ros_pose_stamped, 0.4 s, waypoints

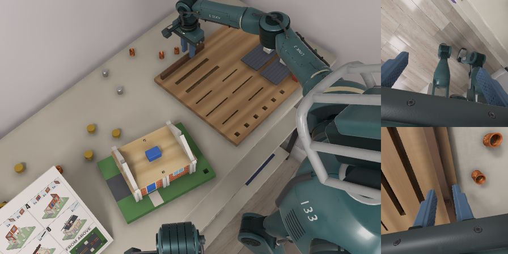R 484 -610 58, 0 0 -100, 83 -56 0, 26. L 349 188 261, 0 0 -100, 0 -100 0, 110. Base. Camera 295 368 1114, 10 -53 -84, -98 -18 0
right_pose: {position: {x: 0.4840, y: -0.6101, z: 0.0580}, orientation: {x: -0.882, y: -0.471, z: 0.002, w: 0.000}}
right_gripper: {position: 0.0264}
left_pose: {position: {x: 0.3491, y: 0.1875, z: 0.2611}, orientation: {x: 1.000, y: 0.000, z: 0.000, w: 0.000}}
left_gripper: {position: 0.1100}
base: {forward: 0.0000, left: 0.0000, turn_left: 0.000}

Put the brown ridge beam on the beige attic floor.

right_pose: {position: {x: 0.4843, y: -0.6094, z: 0.0330}, orientation: {x: -0.882, y: -0.471, z: -0.002, w: -0.001}}
left_pose: {position: {x: 0.3492, y: 0.1874, z: 0.2611}, orientation: {x: 1.000, y: 0.000, z: 0.000, w: 0.000}}
base: {forward: -0.0001, left: 0.0001, turn_left: 0.000}
